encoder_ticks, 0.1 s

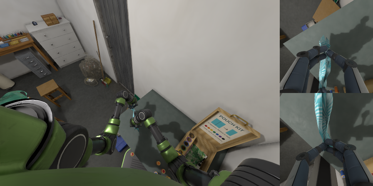R joints -42 0 96 38 -82 109, 337 103 165, 0 1 -100, 38 -92 -1, 0, tips 0 -7 144, 12 5 145, -12 5 144. L joints 3 3 93 38 -82 109, 512 177 165, 0 -1 -100, 38 -92 0, 0, tips 0 8 145, 12 -5 144, -12 -6 145. Torso joints 820. Base. Camera 104 17 1016, 56 12 -82, 22 -98 0
1567,2048,3146,2479,1112,3293,0,0,-7,144,12,5,145,-12,5,144,2083,2087,3102,2480,1110,3288,0,0,8,145,12,-5,144,-12,-6,145,820,0,0,2048

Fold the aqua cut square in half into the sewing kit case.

1568,2047,3147,2479,1111,3292,0,0,-7,144,12,4,144,-12,4,144,2082,2087,3103,2480,1110,3289,0,0,6,144,12,-4,144,-12,-4,144,820,-1,0,2027
